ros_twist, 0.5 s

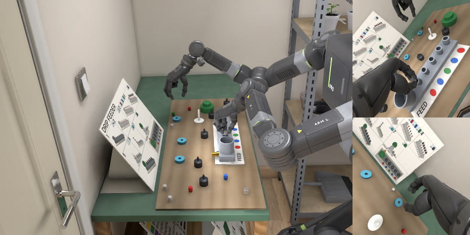R 622 -363 146, 0 0 -100, 95 30 0, 37, tips 15 21 124, 24 73 126, 7 73 125, -10 40 66, -21 39 60. L 432 -123 97, 0 0 -100, -89 46 0, 5, tips 16 -35 124, 24 -52 125, 6 -57 125, -10 -43 56, -22 -42 51. Base. Camera 565 1095 843, 4 -87 -49, -100 -1 -7

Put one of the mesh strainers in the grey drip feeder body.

right_twist: {linear: {x: 0.000, y: 0.000, z: 0.000}, angular: {x: 0.00, y: 0.00, z: 0.00}}
right_gripper: {position: 0.037}
right_thumb: {thumb_x: 0.000, thumb_y: 0.000, thumb_z: 0.000}
right_index: {index_x: 0.000, index_y: 0.000, index_z: 0.000}
right_middle: {middle_x: 0.000, middle_y: 0.000, middle_z: 0.000}
right_ring: {ring_x: 0.000, ring_y: 0.000, ring_z: 0.000}
right_little: {little_x: 0.000, little_y: 0.000, little_z: 0.000}
left_twist: {linear: {x: 0.001, y: -0.005, z: -0.018}, angular: {x: 0.00, y: 0.00, z: 0.00}}
left_gripper: {position: 0.000}
left_thumb: {thumb_x: 0.000, thumb_y: 0.000, thumb_z: 0.000}
left_index: {index_x: 0.000, index_y: 0.000, index_z: 0.000}
left_middle: {middle_x: 0.000, middle_y: 0.000, middle_z: 0.000}
left_ring: {ring_x: 0.000, ring_y: 0.000, ring_z: 0.000}
left_little: {little_x: 0.000, little_y: 0.000, little_z: 0.000}
cmd_vel: {linear: {x: 0.000, y: 0.000}, angular: {z: 0.000}}
